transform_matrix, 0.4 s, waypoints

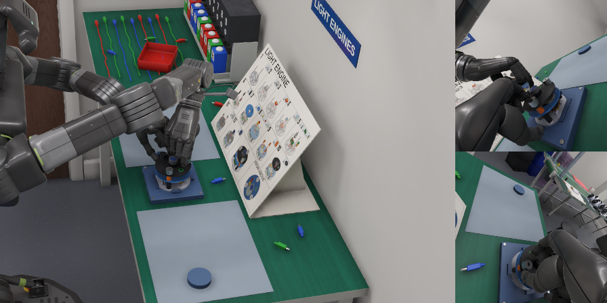R 516 -20 82, -1 0 -100, -49 -87 1, 11, tips 15 28 124, 16 66 126, 6 43 72, -10 40 63, -21 38 56. L 463 25 61, 36 -40 -84, -56 63 -54, 29, tips 15 -16 124, 15 -77 126, 6 -44 74, -10 -40 66, -21 -39 60. Base. Camera 163 -1469 1246, 24 76 -60, 97 -25 8
right matrix: 0.872 -0.489 -0.007 0.516 -0.489 -0.872 -0.004 -0.020 -0.004 0.007 -1.000 0.082; gripper: 0.011; thumb: 0.015 0.028 0.124; index: 0.016 0.066 0.126; middle: 0.006 0.043 0.072; ring: -0.010 0.040 0.063; little: -0.021 0.038 0.056
left matrix: -0.744 -0.560 0.363 0.463 -0.668 0.629 -0.398 0.025 -0.005 -0.539 -0.842 0.061; gripper: 0.029; thumb: 0.015 -0.016 0.124; index: 0.015 -0.077 0.126; middle: 0.006 -0.044 0.074; ring: -0.010 -0.040 0.066; little: -0.021 -0.039 0.060
base: 0.000 0.000 0.000

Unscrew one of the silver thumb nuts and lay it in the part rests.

right matrix: 0.733 -0.680 -0.002 0.518 -0.680 -0.733 -0.001 -0.020 -0.001 0.002 -1.000 0.084; gripper: 0.012; index: 0.015 0.066 0.125; middle: 0.006 0.044 0.074; ring: -0.010 0.040 0.065; little: -0.020 0.038 0.058
left matrix: -0.743 -0.567 0.356 0.463 -0.669 0.632 -0.392 0.025 -0.003 -0.529 -0.849 0.058; gripper: 0.027; thumb: 0.015 -0.017 0.124; index: 0.015 -0.073 0.125; middle: 0.006 -0.044 0.075; little: -0.021 -0.040 0.059
